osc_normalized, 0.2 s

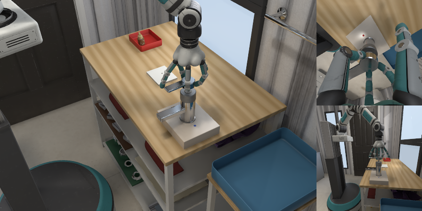R 521 -433 219, 0 0 -100, -16 -99 0, 42, tips 0 -28 145, 94 -31 143, 16 24 145, -18 24 145, -89 -29 145. Base. Camera -138 -1143 937, 45 61 -65, 78 -62 -4

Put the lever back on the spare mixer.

[0.003, 0.006, -0.023, -0.011, 0.002, -0.014, 0.65, 0.000, 0.000, 0.000, 0.000, 0.000, 0.000, 0.000, 0.000, 0.000, 0.000, 0.000, 0.000, 0.000, 0.000, 0.000, 0.000, 0.000, 0.000]
